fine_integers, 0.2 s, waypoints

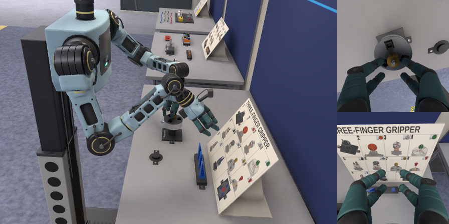R 519 -151 261, 69 0 -73, 0 -100 0, 28, tips 19 -22 131, 19 22 131, -19 22 131, -19 -22 131. L 376 165 127, -11 4 -99, -32 -95 0, 35, tips 18 26 131, 19 -25 131, -19 -26 131, -19 25 131. Base. Camera 341 -1059 837, 2 87 -50, 100 1 6
51893,-15132,26057,-29154,31,-11603,2802,1858,-2243,13134,1857,2179,13122,-1857,2180,13131,-1857,-2179,13110,37633,16539,12717,-30775,5062,1860,3482,1838,2555,13133,1857,-2546,13113,-1857,-2556,13080,-1857,2545,13088,0,0,0

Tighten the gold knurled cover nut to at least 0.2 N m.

51893,-15150,26061,-29157,30,-11609,2784,1858,-2239,13138,1857,2246,13047,-1857,2250,13056,-1857,-2169,13115,37539,15449,12464,-31264,-4204,1894,3457,1838,2535,13129,1857,-2518,13106,-1857,-2558,13075,-1857,2498,13097,10,-8,1
